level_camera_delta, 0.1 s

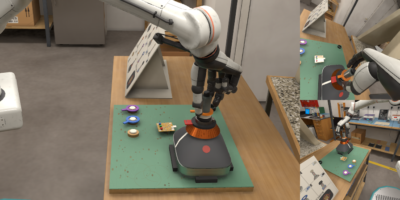R 172 510 962, 0 100 1, 58 0 81, 56, tips 21 28 177, 33 105 178, 9 105 178, -14 59 84, -32 58 76. Base. Camera 720, 1 46 89, 100 -3 0

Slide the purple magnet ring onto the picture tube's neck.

R499465501500499500501t500500500i500500500m500500500r500497505l501499505
